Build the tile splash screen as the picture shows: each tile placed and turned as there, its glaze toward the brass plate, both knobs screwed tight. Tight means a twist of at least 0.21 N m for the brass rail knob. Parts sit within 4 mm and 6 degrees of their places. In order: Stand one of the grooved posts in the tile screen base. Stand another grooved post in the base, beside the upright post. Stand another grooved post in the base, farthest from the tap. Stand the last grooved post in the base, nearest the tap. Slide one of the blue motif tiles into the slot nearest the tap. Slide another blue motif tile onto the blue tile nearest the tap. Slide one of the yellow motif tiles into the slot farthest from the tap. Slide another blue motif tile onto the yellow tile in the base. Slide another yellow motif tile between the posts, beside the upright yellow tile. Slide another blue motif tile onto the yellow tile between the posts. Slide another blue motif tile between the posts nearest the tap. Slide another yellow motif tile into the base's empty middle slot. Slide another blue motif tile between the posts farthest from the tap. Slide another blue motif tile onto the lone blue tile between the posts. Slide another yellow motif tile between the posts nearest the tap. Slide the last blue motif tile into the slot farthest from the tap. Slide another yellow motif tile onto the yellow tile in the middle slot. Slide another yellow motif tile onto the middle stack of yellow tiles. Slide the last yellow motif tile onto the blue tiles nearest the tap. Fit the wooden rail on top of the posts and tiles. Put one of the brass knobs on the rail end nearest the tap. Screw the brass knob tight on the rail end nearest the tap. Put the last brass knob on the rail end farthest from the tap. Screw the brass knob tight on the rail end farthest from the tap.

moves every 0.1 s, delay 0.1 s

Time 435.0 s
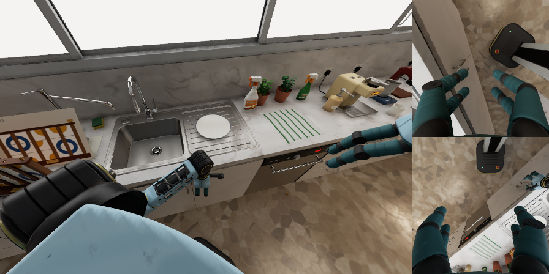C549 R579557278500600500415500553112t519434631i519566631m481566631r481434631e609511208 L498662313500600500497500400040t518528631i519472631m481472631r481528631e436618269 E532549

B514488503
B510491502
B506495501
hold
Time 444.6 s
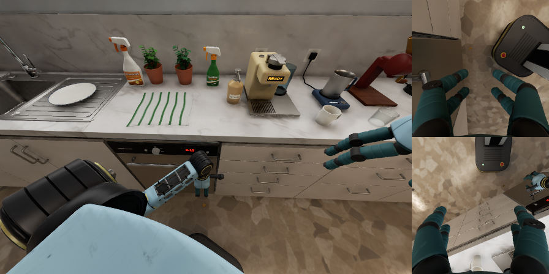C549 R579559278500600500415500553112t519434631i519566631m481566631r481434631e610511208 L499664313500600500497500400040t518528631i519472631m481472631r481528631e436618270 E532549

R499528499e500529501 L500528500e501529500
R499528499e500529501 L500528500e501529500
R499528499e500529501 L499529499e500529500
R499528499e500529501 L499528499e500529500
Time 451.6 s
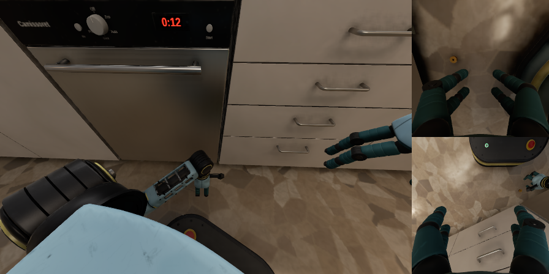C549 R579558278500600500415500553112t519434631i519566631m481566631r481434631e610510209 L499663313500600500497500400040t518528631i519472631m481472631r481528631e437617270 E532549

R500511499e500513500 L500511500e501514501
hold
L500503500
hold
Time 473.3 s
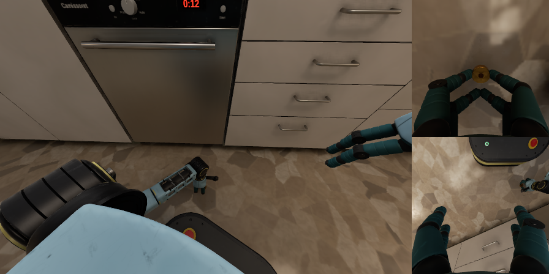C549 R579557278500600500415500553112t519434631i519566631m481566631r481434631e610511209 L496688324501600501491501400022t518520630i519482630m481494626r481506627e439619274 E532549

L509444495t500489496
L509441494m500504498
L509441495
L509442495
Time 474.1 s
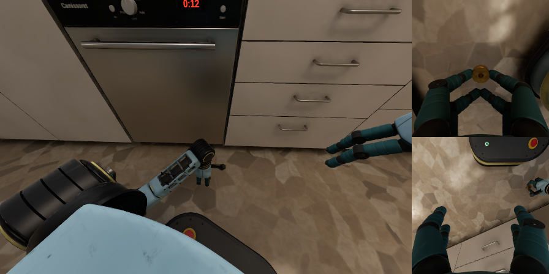C549 R579557278500600500415500553112t519434631i519566631m481566631r481434631e609511209 L501654321501600501491501400022t518520630i519481630m481494626r481506627e441619276 E532549

L505471498e485485542
L503477498e484484539
Le490488526
hold
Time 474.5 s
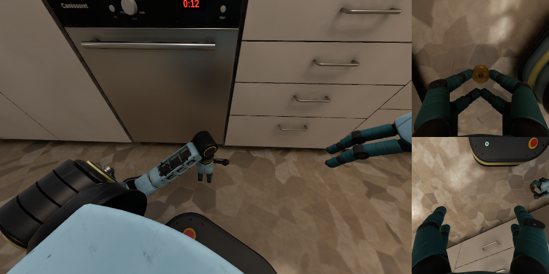C549 R579557278500600500415500553112t519434631i519566631m481566631r481434631e610511209 L502644320500600501491501400022t518520630i519481630m481494626r481506627e439615287 E532549

L500497500
hold
hold
hold
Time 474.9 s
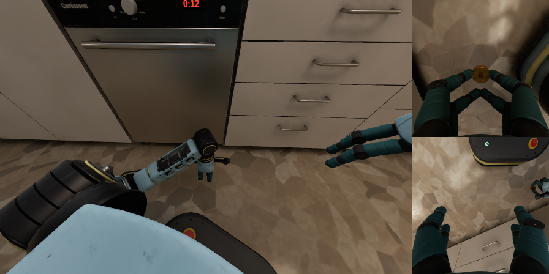C549 R579557278500600500415500553112t519434631i519566631m481566631r481434631e610511209 L502642320500600500491500400022t518520630i519481630m481494626r481506627e437614290 E532549

L500499500
R500497499 L500497500
R500493499e500493500 L500493500e500493501
R500488500e500488501 L500488500e500488500
R499484500e500483501 L500484500e500482500
R499480500e500480501 L500480499e500479500
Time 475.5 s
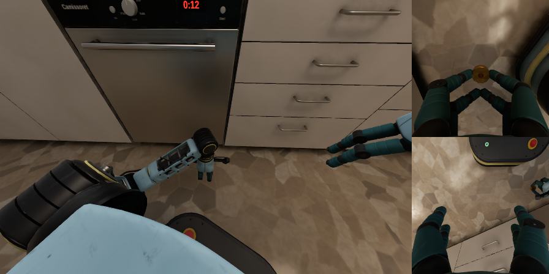C549 R579557278500600500415500553112t519434631i519566631m481566631r481434631e609511209 L502642320500600500491500400022t518520630i519481630m481494626r481506627e437614290 E532549

R499476499e500476500 L500476499e500476500
R500471499e500473500 L500471499e501473501
R500468499e499471500 L500468500e501472501
R500465500e499470500 L500465500e502471503
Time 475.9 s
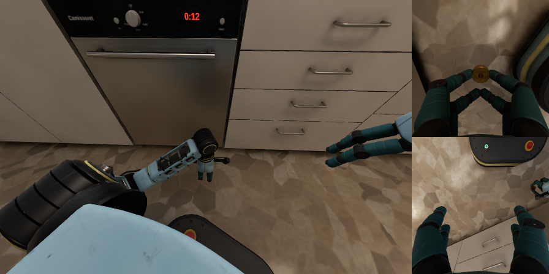C549 R579557278500600500415500553112t519434631i519566631m481566631r481434631e609511209 L503642320500600500491500400022t518520630i519481630m481494626r481506627e437614290 E532549

R499468500e499471501 L500468500e501472501
R499469500e499471501 L499468500e501471502
R500471499e500472500 L499471500e500472500
R500471499e500472500 L499471500e500472501
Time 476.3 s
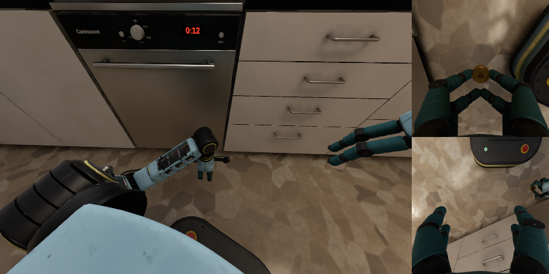C549 R579555278500600500415500553112t519434631i519566631m481566631r481434631e609511209 L503640320500600500491500400022t518520630i519481630m481494626r481506627e438613291 E532549

R500472499e500473500 L500473499e501473499
R500472499e500472501 L500472499e501472501
R499473500e500472501 L500472499e501472499
R499472500e500472501 L500471500e501471500
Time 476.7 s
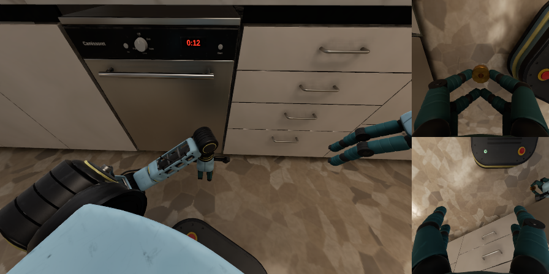C549 R579555278500600500415500553112t519434631i519566631m481566631r481434631e609510209 L502640320500600500491500400022t518520630i519481630m481494626r481506627e438613291 E532549

R499472500e500472501 L500472500e501472500
R500472499e500472500 L500472500e500472500
R500471499e500472500 L500471500t501489497i499518493e500471501
R500471499e500472500 L499471500i499518493e500471500
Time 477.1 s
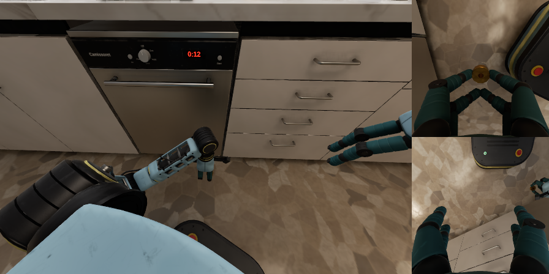C549 R579555278500600500415500553112t519434631i519566631m481566631r481434631e609510209 L503640320500600500491500400022t518520630i519481630m481494626r481506627e438613291 E532549

R499471499e500472501 L499471500i499518493e500471500
R499470499e500471501 L499470499i499518493e500471501
R499471499e500471501 L500470499i499518493e500471501
R500471499e500471500 L500471499e501471500
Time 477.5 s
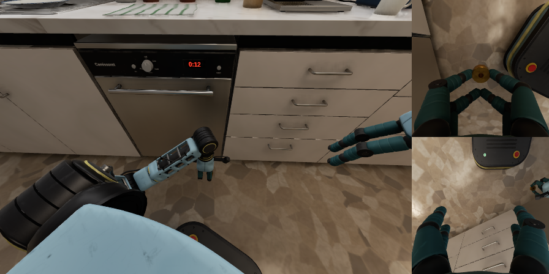C549 R579555278500600500415500553112t519434631i519566631m481566631r481434631e609511209 L502640320500600500491500400022t519520631i519482630m481494626r481506627e437613291 E532549

R500472500e500471501 L500472500e501472499
R500470500e500471501 L500471500e501471501
R499471500e500471501 L500470500e501471501
R499471499e500472500 L500471500e501471500
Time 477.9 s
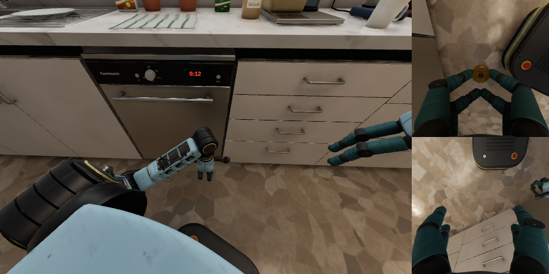C549 R579555278500600500415500553112t519434631i519566631m481566631r481434631e609510209 L502641320500600500491500400022t519520631i519482630m481494626r481506627e438613291 E532549

R499471499e500471500 L500470499e500471500
R500470499e500471500 L499470499e500470501
R500470499e500471500 L499470499e500471500
R500470499e500471501 L499470500e500471501
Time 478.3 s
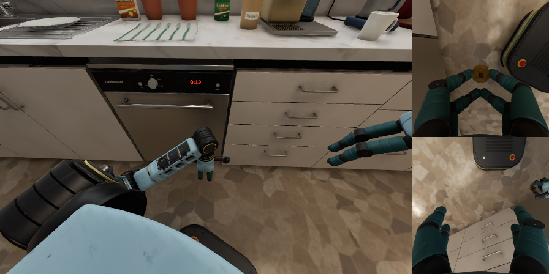C549 R579555278500600500415500553112t519434631i519566631m481566631r481434631e609510209 L503640320500600500491500400022t519520631i519482630m481494626r481506627e438613291 E532549

R500471499e500472501 L500471500e501471501
R499471499e500472501 L500471500e500471501
R499471499e500472501 L500471499e501471501
R499472499e500472501 L500471499e501472500
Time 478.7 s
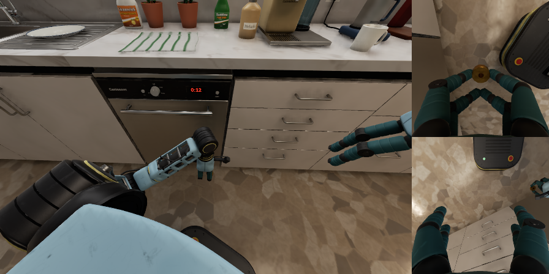C549 R579555278500600500415500553112t519434631i519566631m481566631r481434631e609509209 L502640320500600500491500400022t519520631i519482630m481494626r481506627e437612291 E532549

R500472499e500472501 L500472499e501473499
R500472499e500472501 L500472499e501473499
R500472500e500472501 L499472500e501472499
R499472500e500472501 L499472500e500472500
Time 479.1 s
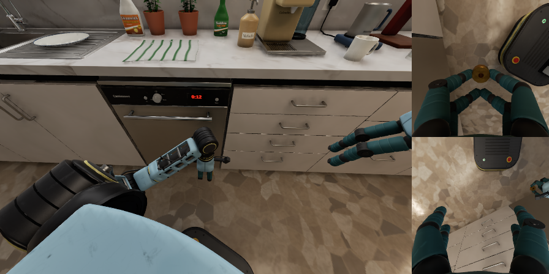C549 R579555278500600500415500553112t519434631i519566631m481566631r481434631e609511209 L503640320500600500491500400022t519520631i519482630m481494626r481506627e438613291 E532549

R499472499e500472501 L499472500e500472500
R499472499e500472500 L500472499e501472501
R499472499e500472500 L500472499e501472500
R500474499e501473501 L500474499e500472500
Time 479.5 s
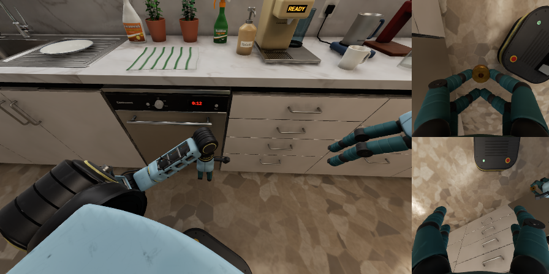C549 R579555278500600500415500553112t519434631i519566631m481566631r481434631e609511209 L502641320500600500491500400022t519520631i519482630m481494626r481506627e437613290 E532549

R499478499e502474501 L499477500e499472499
R499482499e502479501 L499482500e499477499
R499487499e501485501 L499486500e499483499
R500491499e500491501 L500491499e500491500
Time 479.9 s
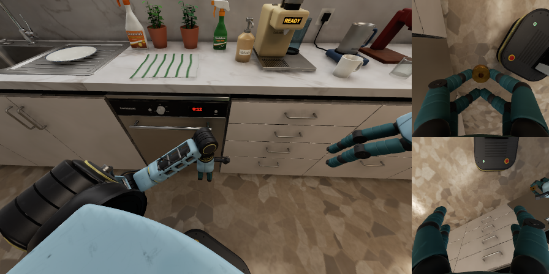C549 R579557278500600500415500553112t519434631i519566631m481566631r481434631e609511209 L502642320500600500491500400022t519520631i519482630m481494626r481506627e437614290 E532549

hold
hold
hold
hold
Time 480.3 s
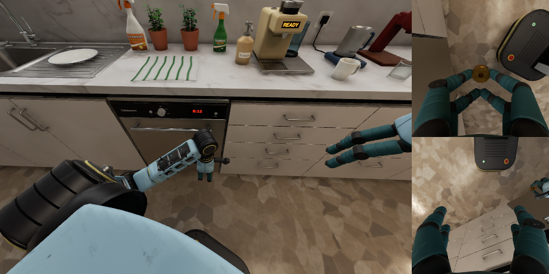C549 R579557278500600500415500553112t519434631i519566631m481566631r481434631e609511209 L503642320500600500491500400022t519520631i519482630m481494626r481506627e437614290 E532549

R499498499
R499496499 L499496500
R499493499e500494501 L499493500e501493500
R499489499e500489501 L499488500e501489500
R499484499e500484501 L500484499e500483500
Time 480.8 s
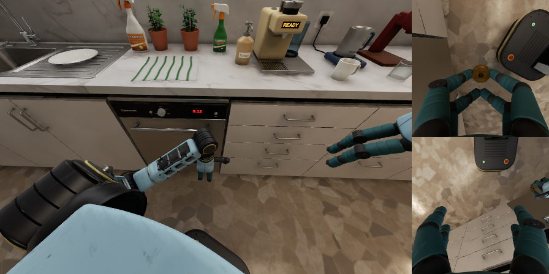C549 R579556278500600500415500553112t519434631i519566631m481566631r481434631e609511208 L502642320500600500491500400022t519520631i519482630m481494626r481506627e437614290 E532549

R499480499e500480501 L500480499e500480500
R500476499e500476501 L500476499e500476501
R500472499e500473501 L500472499e501473501
R500468499e499471501 L499468499e502472501
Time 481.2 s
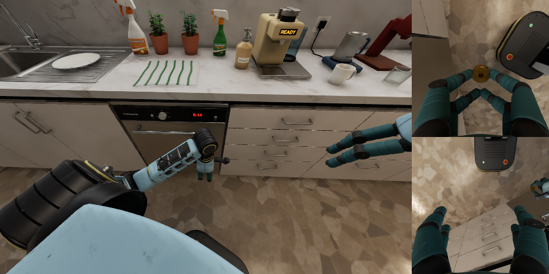C549 R579557278500600500415500553112t519434631i519566631m481566631r481434631e609512209 L503642320500600500491500400022t519520631i519482630m481494626r481506627e437615290 E532549

R499465499e498470501 L499465499e502471502
R499466499e498470501 L499466500e502471502
R499469499e499471501 L500469500e502471501
R499470499e500471501 L500470500e501471502
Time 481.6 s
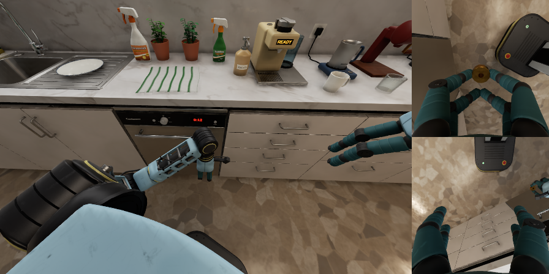C549 R579555278500600500415500553112t519434631i519566631m481566631r481434631e609512208 L502640320500600500491500400022t519520631i519482630m481494626r481506627e437615290 E532549

R500471499e500471501 L500470499e500471502
R500472499e500472501 L499471499e500472500
R499472499e500472501 L499471499e500472500
R499473499e500472501 L499473499e501472499
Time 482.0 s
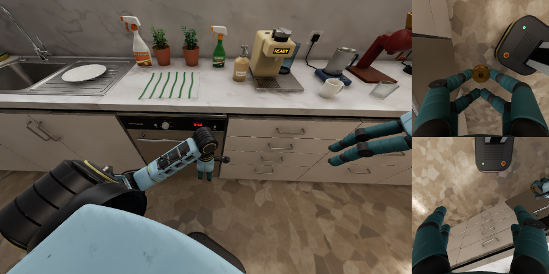C549 R579555278500600500415500553112t519434631i519566631m481566631r481434631e609512208 L502640320500600500491500400022t519520631i519482630m481494626r481506627e437614291 E532549

R499471499e500471501 L500471499i501518493e501472500
R499470499e500471501 L500470499i501518493e500471502
R499470499e500471501 L500470500t499488496i501518493e501471502
R499471499e500472501 L499471500i501518493e501472500
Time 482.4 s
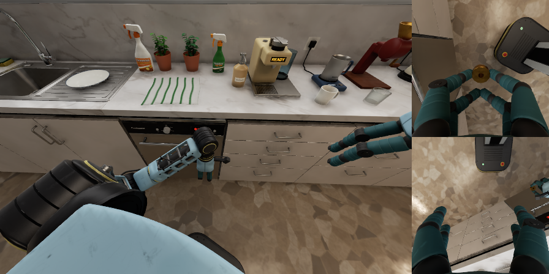C549 R579555278500600500415500553112t519434631i519566631m481566631r481434631e609512208 L502640320500600500491500400022t519520631i519482630m481494626r481506627e437615290 E532549

R500472499e500472501 L499472500i502518493e501472499
R500471499e500471501 L499471499i502518493e500471501
R500471499e500471501 L500471499i502518493e500471501
R499471499e500471501 L500471499i501518493e501471500
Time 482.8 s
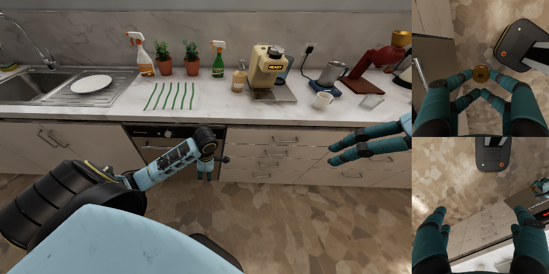C549 R579555278500600500415500553112t519434631i519566631m481566631r481434631e609512208 L502640320500600500491500400022t518520631i519481630m481494626r481506627e437615290 E532549

R499470499e500471501 L500470499i501518493e501471501
R499470499e500471501 L499470499i501518493e501471501
R499471499e500471501 L499470499i501518493e500471501
R499472499e500472501 L499471499e501472499
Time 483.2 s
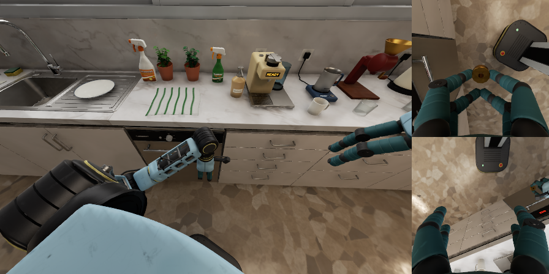C549 R579555278500600500415500553112t519434631i519566631m481566631r481434631e609512208 L502640320500600500491500400022t518520631i519481630m481494626r481506627e437614291 E532549

R499471499e500471501 L499471499e501471501
R499471499e500472501 L500471499e501472500
R500471499e500472501 L500472499e501472500
R500471499e500472501 L500471499e501472501
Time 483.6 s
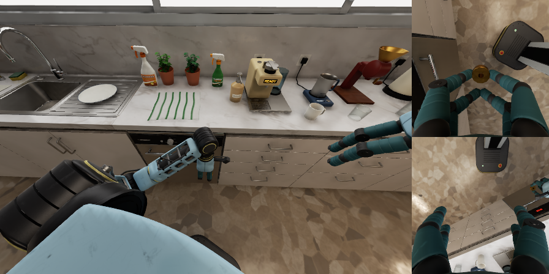C549 R579555278500600500415500553112t519434631i519566631m481566631r481434631e609512208 L502640320500600500491500400022t518520631i519481630m481494626r481506627e437614290 E532549

R500472499e500472501 L499472500e501472500
R499472499e500472501 L499471500e501472500
R499472499e500472501 L499471500e501472500
R499471499e500472501 L499471499e501472500
